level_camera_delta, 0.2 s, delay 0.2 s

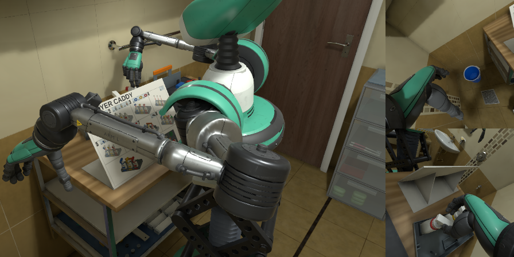R -230 588 1356, 2 100 0, -16 0 -99, 32, tips 15 23 124, 24 70 125, 6 71 126, -10 40 66, -21 39 60. L -298 462 531, 1 100 0, 94 -1 -35, 96, tips 15 12 123, 21 -106 124, 4 -106 125, -12 -107 122, -28 -104 102. Base. Camera 797, 2 52 86, 100 -4 0

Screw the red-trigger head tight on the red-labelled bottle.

R501522502500499500487t500506500i500494500m500491500r500500500l500500500 L500500500 B500500500
